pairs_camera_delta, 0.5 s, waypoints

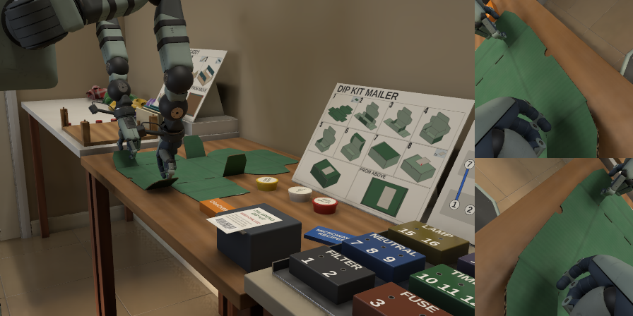R -182 55 1260, 11 99 0, -36 4 93, 33, tips 14 6 92, 13 68 92, 6 37 62, -9 34 55. L -345 -9 1511, -19 88 43, -64 -44 63, 32, tips 12 -8 92, 13 -68 91, 5 -37 62, -9 -33 55. Base. Camera 1198, 0 -97 -25

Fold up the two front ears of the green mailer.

R: position x=+1 y=-16 z=-7 rotation rx=-1.5 ry=+0.4 rz=-0.2 grip=-12 thumb thumb_x=+0 thumb_y=+11 thumb_z=-5 index index_x=+0 index_y=+0 index_z=+0 middle middle_x=+0 middle_y=+0 middle_z=-1 ring ring_x=+0 ring_y=+0 ring_z=+0 | L: position x=-2 y=-19 z=-1 rotation rx=+1.8 ry=-0.6 rz=+1.6 grip=-9 thumb thumb_x=+2 thumb_y=-8 thumb_z=-4 index index_x=+0 index_y=+0 index_z=+0 middle middle_x=+0 middle_y=+0 middle_z=+0 ring ring_x=+0 ring_y=+0 ring_z=+0 | base forward=+0 left=+0 turn_left=+0.0
